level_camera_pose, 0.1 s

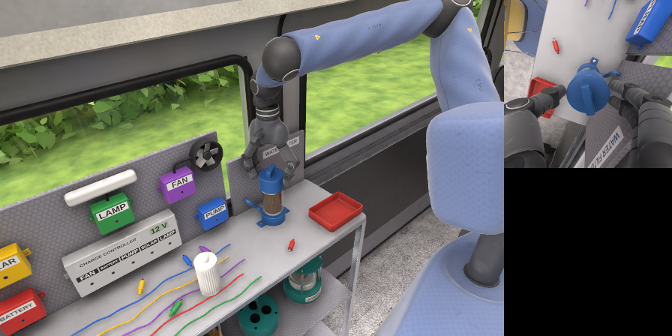R 17 512 762, 0 100 -1, -84 1 55, 77, tips 0 -51 177, 15 48 178, -15 49 178. Camera 676, -4 54 84, 100 7 0
R504628441500600499416501555077t500500500i500500500m500500500

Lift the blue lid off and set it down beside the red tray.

R504628440500600499416501554073t500503498i500497497m500497498
